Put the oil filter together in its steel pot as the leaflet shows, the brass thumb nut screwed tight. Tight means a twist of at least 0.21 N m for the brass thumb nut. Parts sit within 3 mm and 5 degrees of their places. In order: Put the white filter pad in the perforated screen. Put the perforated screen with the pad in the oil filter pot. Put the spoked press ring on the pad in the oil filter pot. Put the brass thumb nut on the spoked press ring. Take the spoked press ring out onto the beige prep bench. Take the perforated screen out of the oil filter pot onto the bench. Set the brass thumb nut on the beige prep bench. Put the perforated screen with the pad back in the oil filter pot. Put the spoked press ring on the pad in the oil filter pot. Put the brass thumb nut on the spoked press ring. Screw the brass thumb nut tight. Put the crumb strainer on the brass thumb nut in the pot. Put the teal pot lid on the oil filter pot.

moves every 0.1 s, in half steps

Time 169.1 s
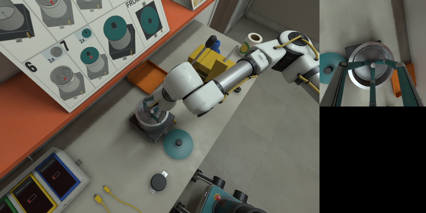C562 R502649321472595512488484598018t500486699i513507700m486508699e608582345

Rt500497500i502501500m498501500
Rt500495500i505503500m496502500
Rt500495501
hold
hold
R500494498t500498500
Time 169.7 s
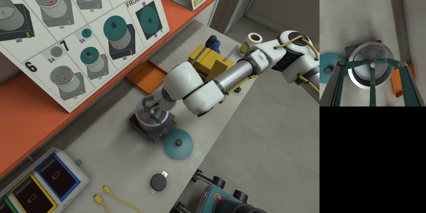C562 R502649321472595512488484598028t500481699i518510700m482510699e608582345

R500478498e502486500
R504460494500498500500t500498500e506478502
R525448479500490502500e524476509
R552450459500480504500t500501500e549482518
R581466438500468508500t500501500e573492524
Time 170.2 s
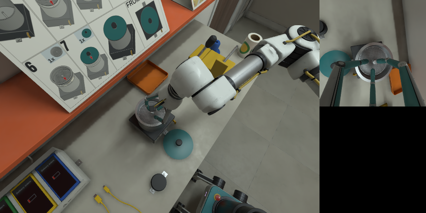C562 R506641317470595510481484597029t500479699i518510700m482510699e611578346

R598484425499460510500t500500501m499500500
R604500421499454510500t500499500
R598506425498452508500t500498500i501501500m498501500
R585508434498452508500
R569508444498452508500t500498500i502502500m498501500
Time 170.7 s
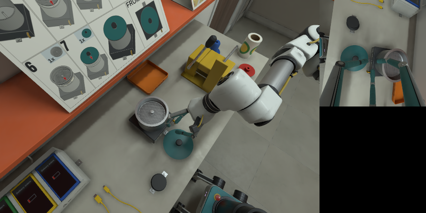C562 R526641301461592498452481585032t500477700i519511700m480511699e629581351

R554510457499454510500t500498500i502502500m498501500
R541514470499454510500t500498500i502501500m498501500
R529524479497454510500t500497500i503501500m497502500e562514503
R521538483496454508500m498501500
R515564487498464506500t500498500i502501500m498501500
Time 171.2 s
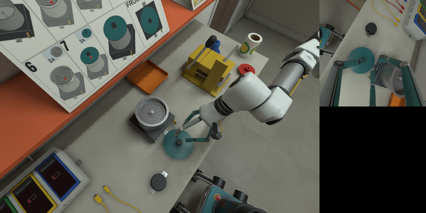C562 R533646294458589483427478565040t500473700i523513700m477513700e642584352

R510586492500474504500
R506586494
R504572496500494502500
R502542496
R502522496
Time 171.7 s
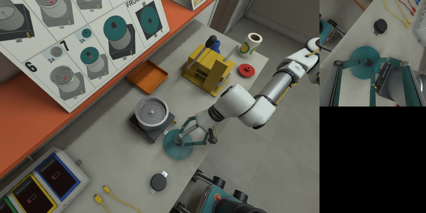C562 R534661294458588479422477558042t500473700i523513700m476513700e645592351

R500506498
hold
hold
hold
R500512498
R500528498
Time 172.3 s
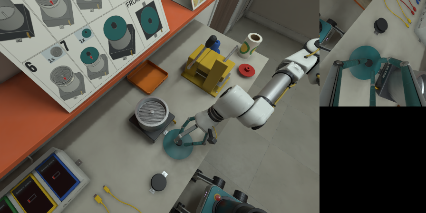C562 R534663294458588480422477559042t500473700i523513700m476513700e645592351

R500540498
R500540498e506512500
R502536498
R500528498
R502520498
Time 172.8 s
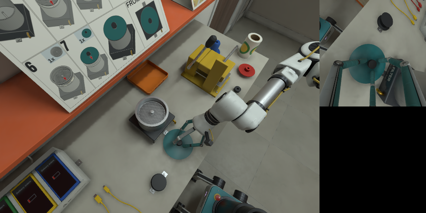C562 R534671294458588480422477559042t500473700i523513700m476513700e645595351

R500510498
R502504496
hold
hold
hold
Rt500503500i497498500m503499500
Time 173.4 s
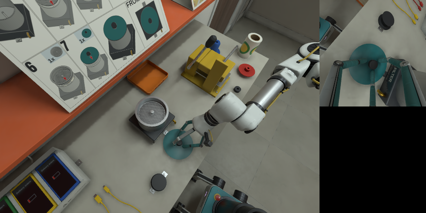C562 R534672294458588480422477559042t500473700i523513700m476513700e645596351

Rt500506500i495497500m505498500
Ri495497500m505498500
Rt500506500i495497500m504497500
Rt500506500i495497500m504497500
R500498498t500501500i499500500m504497500
Rt500503499i496498498m503498499
Rt500508497i490494496m508495497
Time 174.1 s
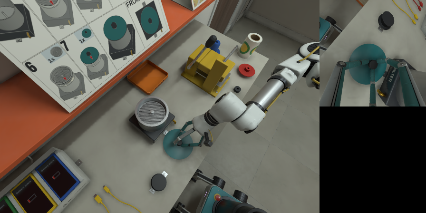C562 R534672294458588480422477559028t500480700i518510700m483510700e645596351

R500494498m507496497
R500480498t500507498i491495497
R500458498
R500430496i493495498m508495498
R502404496
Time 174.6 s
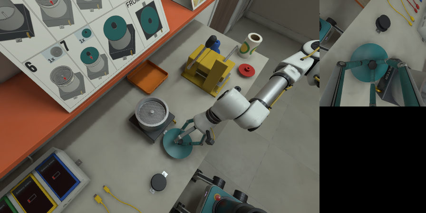C562 R534665294458588480422477559025t500481699i516509699m483510699e645594351

R500382496t500507498i494495498m509495497e506444504
R500368498500502500500t500508498i492494498m510494497
R488362507500506500500i491494497m511493496
R475368517500514500500m510493496
R454392534500526498500t500509497
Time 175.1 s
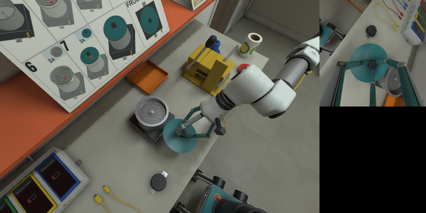C562 R531638296456588482426476562025t500481699i516509700m484510699e644583352

R434420549500538498500
R421452560500544500500e450478497
R415474564500548500500
R415490564500548500500
R415496562502548502500
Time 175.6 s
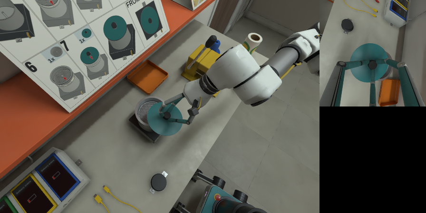C562 R514630311454589496449478583024t500482699i516509700m483510699e632578351

R419502560502546502500
R427508554502542502500e443502489
R448518539502530502500
R471526521502518502500
R490524506
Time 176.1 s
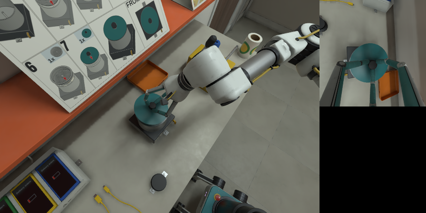C562 R502634321454589507470477593024t500482699i516509700m483510699e621578349

R500514500
hold
R502500496
hold
hold
R500496496500500496500t500508498m510492496
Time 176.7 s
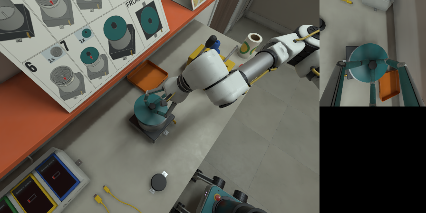C562 R502636321454588508471477593024t500482699i516509700m483510699e621580349

R498496496497500490500
R496494496497500484500
R494494496495500480500
R496494496497500480500
R496494496497500484500
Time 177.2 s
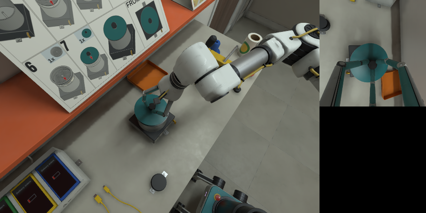C562 R502636321465593505469483593024t500481699i516509700m483509699e615577347

R498498496
R500502498
R502508498500500498500
R502512498
R502512496
